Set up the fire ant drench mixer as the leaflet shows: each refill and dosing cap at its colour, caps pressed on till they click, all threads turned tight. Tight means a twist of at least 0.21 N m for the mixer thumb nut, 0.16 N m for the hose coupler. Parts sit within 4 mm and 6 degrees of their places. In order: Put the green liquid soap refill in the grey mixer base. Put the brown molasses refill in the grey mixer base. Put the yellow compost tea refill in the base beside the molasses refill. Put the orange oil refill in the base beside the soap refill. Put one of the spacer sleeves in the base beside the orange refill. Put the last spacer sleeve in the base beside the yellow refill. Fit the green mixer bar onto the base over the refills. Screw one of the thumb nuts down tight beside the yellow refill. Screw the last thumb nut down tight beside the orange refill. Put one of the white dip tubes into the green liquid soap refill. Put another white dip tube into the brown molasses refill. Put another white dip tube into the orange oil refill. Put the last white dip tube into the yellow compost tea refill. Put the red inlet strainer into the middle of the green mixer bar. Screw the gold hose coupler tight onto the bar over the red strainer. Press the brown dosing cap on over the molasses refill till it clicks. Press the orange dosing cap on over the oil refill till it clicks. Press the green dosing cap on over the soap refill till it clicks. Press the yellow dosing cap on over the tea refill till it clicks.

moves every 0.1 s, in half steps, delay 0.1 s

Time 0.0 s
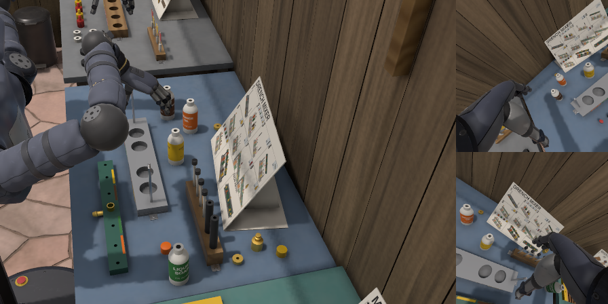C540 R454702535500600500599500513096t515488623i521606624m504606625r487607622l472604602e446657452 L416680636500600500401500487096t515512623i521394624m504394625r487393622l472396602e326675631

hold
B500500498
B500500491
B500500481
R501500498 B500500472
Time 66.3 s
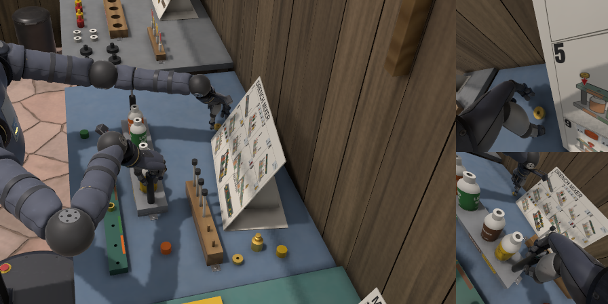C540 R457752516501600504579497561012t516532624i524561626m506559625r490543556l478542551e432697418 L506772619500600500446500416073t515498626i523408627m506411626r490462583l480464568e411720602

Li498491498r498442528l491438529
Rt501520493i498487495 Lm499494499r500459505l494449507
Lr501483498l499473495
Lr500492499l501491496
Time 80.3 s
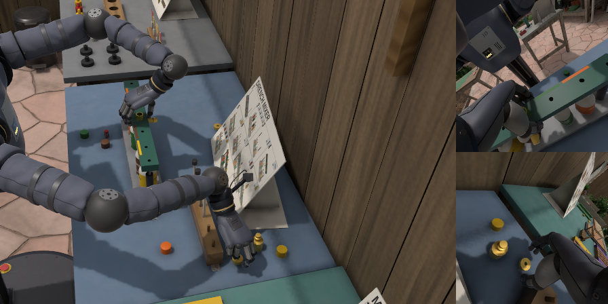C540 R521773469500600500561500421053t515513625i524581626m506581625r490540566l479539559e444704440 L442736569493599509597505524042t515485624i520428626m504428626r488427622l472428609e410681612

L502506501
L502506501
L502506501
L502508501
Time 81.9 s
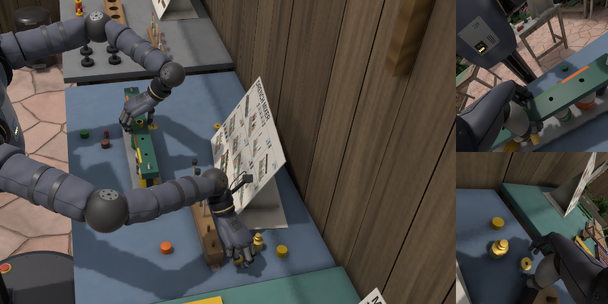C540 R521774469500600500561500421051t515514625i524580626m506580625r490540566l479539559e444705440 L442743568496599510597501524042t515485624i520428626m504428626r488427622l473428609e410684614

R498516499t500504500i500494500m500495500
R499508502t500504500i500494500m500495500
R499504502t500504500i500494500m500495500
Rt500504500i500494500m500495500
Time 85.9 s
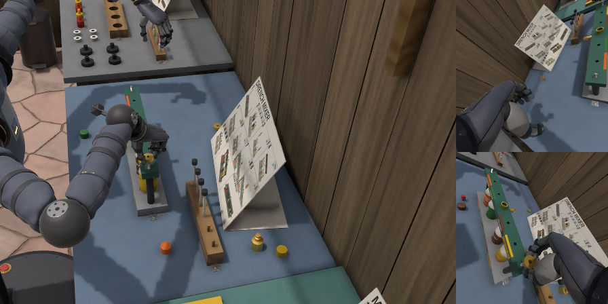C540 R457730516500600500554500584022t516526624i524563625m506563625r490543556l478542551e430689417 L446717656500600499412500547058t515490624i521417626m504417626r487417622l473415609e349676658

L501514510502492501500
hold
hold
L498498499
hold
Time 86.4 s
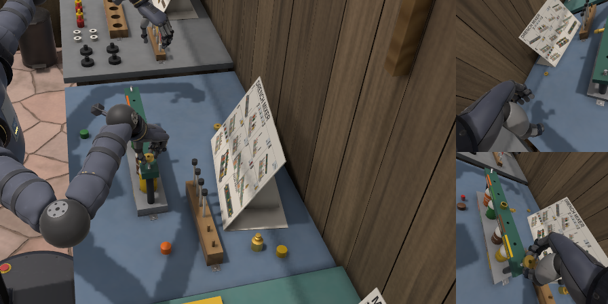C540 R457730516500600500554500584022t516526624i524563625m506563625r490543556l478542551e430689417 L447719659500600500408500539058t515490624i521417626m504417626r487417622l473415609e348677658

hold
R500502500502500501500
R500504500505500503500
R500508500505500503500
R500510500503500502500
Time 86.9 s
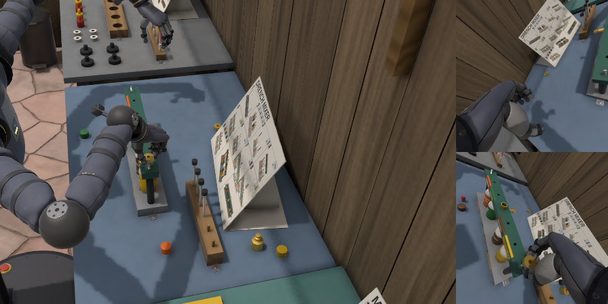C540 R457731516499600502554499584022t516526624i524563625m506563625r490543556l478542551e430690416 L446719659500600500408500539058t515490624i521417626m504417626r487417622l473415609e348677658

R500512500
R500510500
R498510499
R498508499
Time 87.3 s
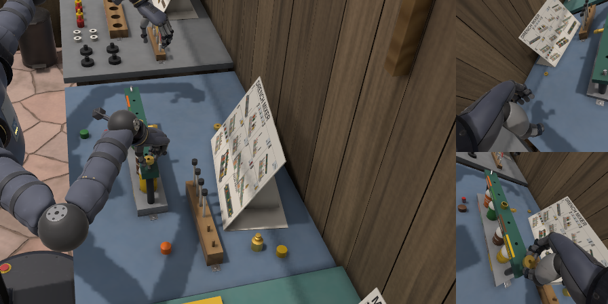C540 R457733517498600503554499584022t516526624i524563625m506563625r490543556l478542551e430691416 L446719659500600500408500539058t515490624i521417626m504417626r487417622l473415609e348677658

R500506500t502515496i498491498m500495499
Rt502513497i498492498m500496499
hold
hold
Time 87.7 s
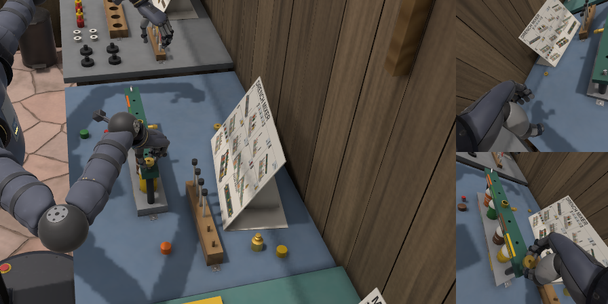C540 R457734516498600503554499584022t516526624i524564626m506563625r490543556l478542551e430692416 L446719659500600500408500539058t515490624i521417626m504417626r487417622l473415609e348677658

R500502500
R500506500
R500508500500514500500
R500508500499536502500e507490508
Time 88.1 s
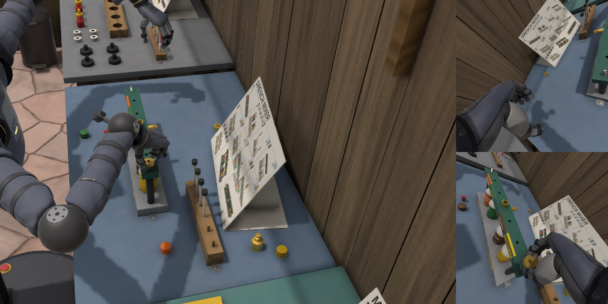C540 R457735516498600503554499584022t516526624i524564626m506563625r490543556l478542551e430692416 L446719659500600500408500539058t515490624i521417626m504417626r487417622l473415609e348677658

R498506499500558500500
R497502501500574500500t501514496m500495498
R499500502500580500500t502516496i499490497
R499500502498580499500t503518495m500493497
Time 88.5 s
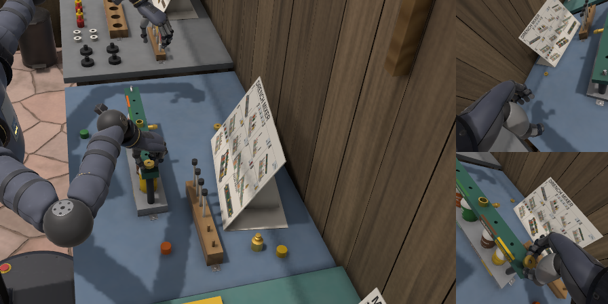C540 R457736516498600504583499555022t515527624i524563626m506563625r490543556l478542551e433690419 L446719659500600500408500539058t515490624i521417626m504417626r487417622l473415609e348677658

R500500500498560499500i498489497
R499500502500528500500
Ri498490497
R500500500
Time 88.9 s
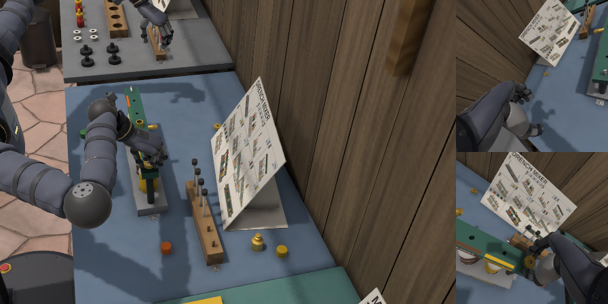C540 R457736516501600504599499516021t514526624i524563626m506563625r490543556l478542551e439689429 L446719659500600500408500539058t515490624i521417626m504417626r487417622l473415609e348677658

hold
R502500501498478499500t502509498i499495499m500497499
R502502501497446501500t499500500i499500500m500501500
R500500500499426502500t500499500i500502500m500502500
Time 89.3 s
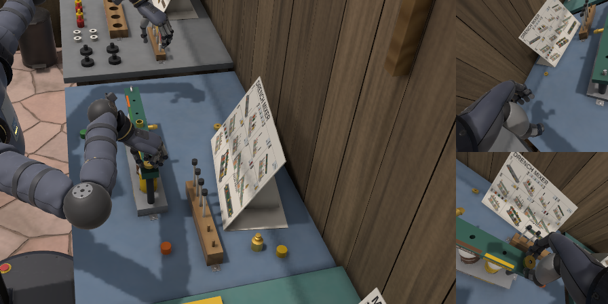C540 R457736516501600504598499522022t515526624i524563626m506563625r490543556l478542551e438689427 L446719659500600500408500539058t515490624i521417626m504417626r487417622l473415609e348677658

R500500500498420499500t499498500i500503500m500503500e462502450
R499502502497420498500t500496500i500503500m500504500
R499500502497420498500t500492500i500511499m500509500r500499502l500499502
R507500481499442497500t500492500i500513499m500511500r500497504l500499503
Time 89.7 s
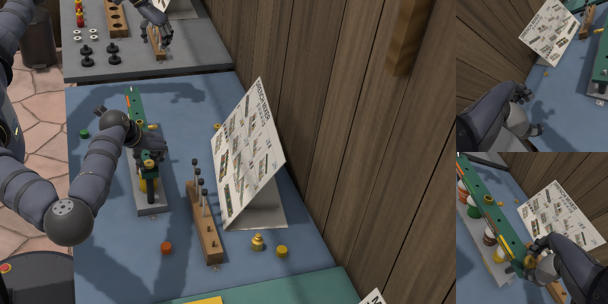C540 R457736516499600501569500572028t514524624i524567626m506566625r490543556l478542551e431690418 L446719659500600500408500539058t515490624i521417626m504417626r487417622l473415609e348677658

R519500447501474498500i500509499r500498506l501498506
R513500434t501498500i500503500r500499504l500499504
R493502445
R467502469i500497500r500500502l500500502
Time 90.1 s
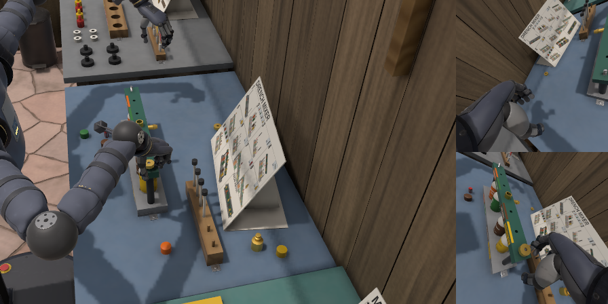C540 R460736508500600500547500588047t514516624i524580625m506577625r490541562l478540556e424692410 L447719659500600500408500539058t515490624i521417626m504417626r487417622l473415609e348677658

R445500496i500497500
R437500521i501498500r500500502
R443502543i502502500r500500502l501500502
R464504553i501502500r500500502
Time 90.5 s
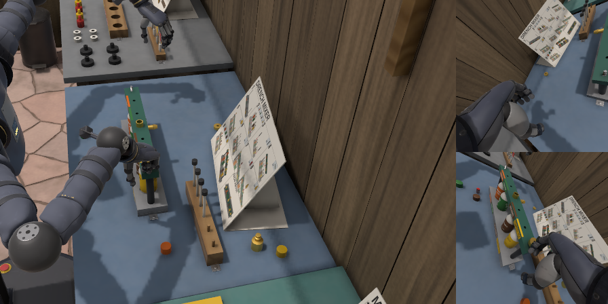C540 R451736504501600501548499588043t515516624i523575625m505574624r490541564l478540558e419693406 L447719659500600500408500539058t515490624i521417626m504417626r487417622l473415609e348677658

R497506554m502508503e546490541
R533506535m501509503l500499501e535490532
R558504508m501508502
R563502479
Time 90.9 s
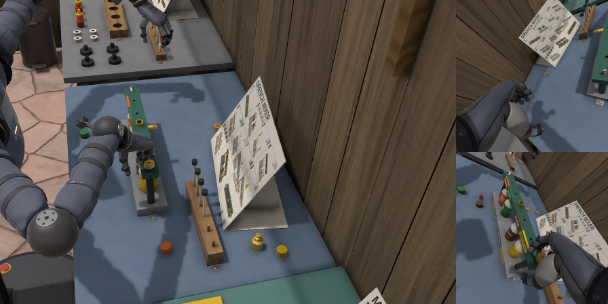C540 R448736514500600500547500588045t515516624i524577625m507575625r490541565l479540559e427691413 L446719659500600500408500539058t515490624i521417626m504417626r487417622l473415609e348677658

R555502458m498500500
R529500450m499497500
R500500452i498493500m499496499
R469500470i499492500
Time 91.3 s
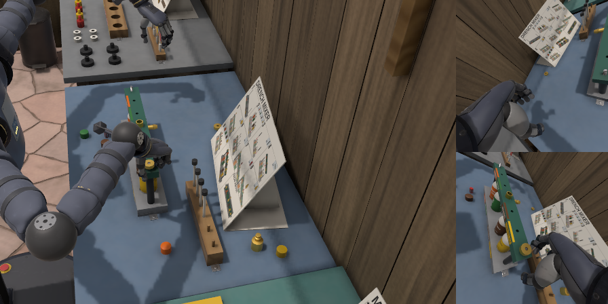C540 R460737508500600500547500588051t515516624i524583625m507581626r490541566l478539560e424692410 L447720659500600500408500539058t515490624i521417626m504417626r487417622l473415609e348677658

R444500493i500494500
R438500519
R445500542i501501500
R464502553i500503500
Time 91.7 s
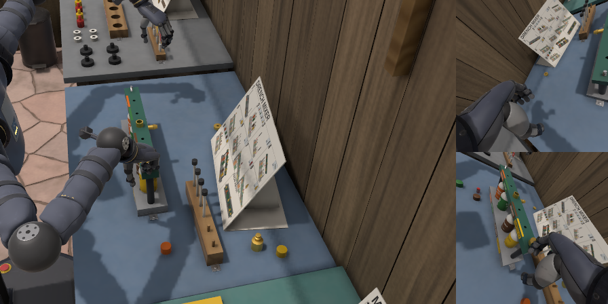C540 R452737504500600501548499588044t515516624i523574625m505577625r490541566l478539560e419693406 L447719659500600500408500539058t515490624i521417626m504417626r487417622l473415609e348677658

R497506554m502509502e544488539
R531506534m501510503e535492532 Le497496498
R558504508m501508502e518500517
R563502479m500506501
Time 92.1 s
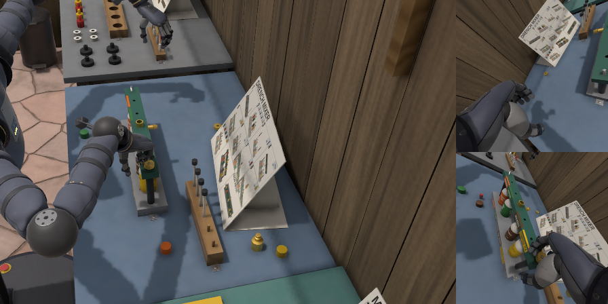C540 R449737514500600500547500588045t515516625i523577625m507576625r490541566l478539560e426691412 L446720660500600500408500539058t515490624i521417626m504417626r487417622l473415609e348677658

R555502458m499500500 L500500496500500500500
R531500451i500498500m499497500
R499500453i499493500m499496500
R467500469i499492499m499496499
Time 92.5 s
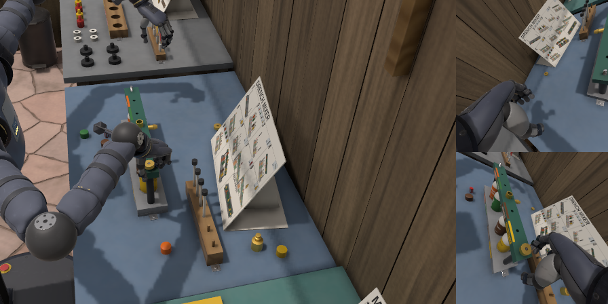C540 R460737508500600500547500588051t515516624i524583626m507581626r490541566l478539560e424692410 L446720659500600500408500539058t515490624i521417626m504417626r487417622l473415609e348676658

R445500491
R438500519
R447500543i502501501
R466504554i501502501m501504501
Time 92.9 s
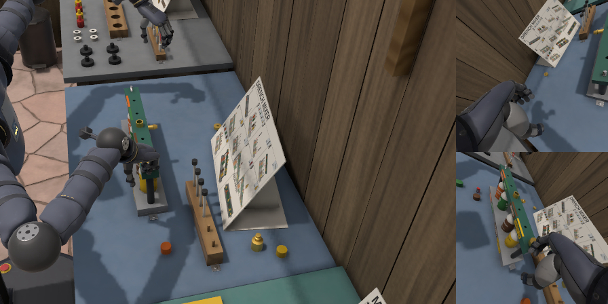C540 R451737504501600501548499588043t515516624i523575625m504573624r490541566l478539560e419693406 L446719659500600500408500539058t515490624i521417626m504417626r487417622l473415609e348676658

R498508552m502508502
R532506532i500502500m502510502e534494533
R558504508m502509502e518494517
R552500493m500506501
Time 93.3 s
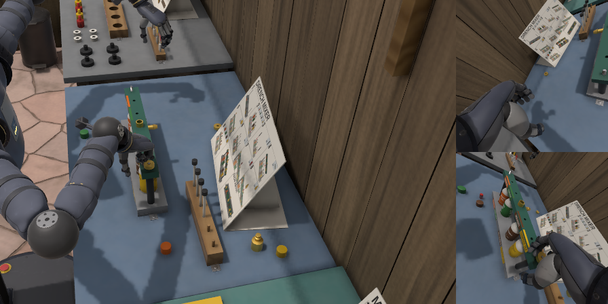C540 R449737514500600500547500588045t515516625i524577626m507576625r490541566l478539560e427692413 L446720660500600500408500539058t515490624i521417626m504417626r487417622l473415609e348676658

R526502492
Rm499497500
Rm499496500
hold
